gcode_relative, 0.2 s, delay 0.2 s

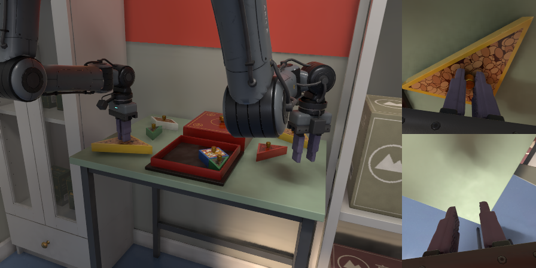R 459 -249 933, 0 0 -100, 81 -59 0, 32. L 302 318 875, 0 0 -100, 1 100 0, 15. Base. Camera -311 -529 1269, 72 60 -35, 65 -76 4

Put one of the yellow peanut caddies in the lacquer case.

T2 G91 G1 X9.9 Y-46.9 Z20.5 A0.1 B-0.1 C-3.2 S0.0
